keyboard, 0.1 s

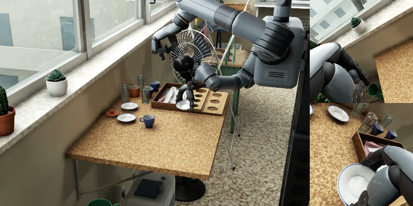R 153 720 1688, -3 100 0, -56 -1 83, 80, tips 17 -1 124, 29 101 125, 6 91 125, -14 43 56. L 31 384 1355, 0 100 1, 100 0 -2, 0, tips 23 -44 81, 23 -47 124, 6 -44 75, -13 -40 67. Base. Camera 794, 0 39 92, 100 0 0

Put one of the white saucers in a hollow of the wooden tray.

R> d16 w9 e2 j1 x15
